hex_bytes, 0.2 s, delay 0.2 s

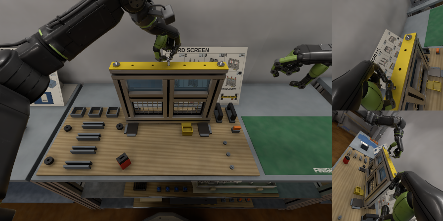R 338 283 361, -32 94 12, -88 -35 32, 25, tips 16 19 106, 17 75 108, 6 44 74, -10 40 66, -22 39 59. L 4 273 470, 0 100 0, -71 0 -71, 9, tips 17 -30 106, 18 -64 108, 6 -44 66, -10 -42 59, -22 -41 53. Base. Head 0 49. Camera 627, 0 75 66, 100 0 0

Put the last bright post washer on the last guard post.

800800800800800800BD58008008008008008008008008008008008008008008007F07F7835800800800F14800800800800800800800800800800800800800800800800800800800800
